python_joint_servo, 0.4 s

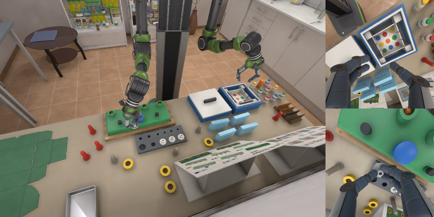R joints 3 17 85 -26 -71 -138, 620 -293 125, 0 0 -100, -73 68 0, 6, tips 0 -13 145, 12 9 147, -12 10 147. L joints 20 -6 129 -29 -93 -141, 396 390 217, 0 0 -100, 37 93 0, 44, tips 0 31 145, 12 -30 147, -12 -30 147. Torso joints 773. Base. Camera 1077 -208 814, -62 9 -78, 9 99 4
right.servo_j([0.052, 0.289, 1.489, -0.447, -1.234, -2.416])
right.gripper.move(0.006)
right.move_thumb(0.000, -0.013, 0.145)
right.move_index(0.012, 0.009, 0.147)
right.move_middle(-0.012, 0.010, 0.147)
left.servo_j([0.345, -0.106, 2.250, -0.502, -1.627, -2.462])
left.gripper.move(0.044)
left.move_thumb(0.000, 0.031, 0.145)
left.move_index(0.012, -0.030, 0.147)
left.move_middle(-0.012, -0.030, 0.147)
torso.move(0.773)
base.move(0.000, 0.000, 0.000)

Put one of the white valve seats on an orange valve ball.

right.servo_j([0.261, 0.166, 1.788, -0.322, -1.330, -2.658])
right.gripper.move(0.000)
right.move_thumb(0.000, -0.007, 0.143)
right.move_index(0.012, 0.004, 0.145)
right.move_middle(-0.012, 0.005, 0.145)
left.servo_j([0.344, -0.106, 2.249, -0.503, -1.627, -2.461])
left.move_index(0.012, -0.031, 0.147)
left.move_middle(-0.012, -0.031, 0.147)
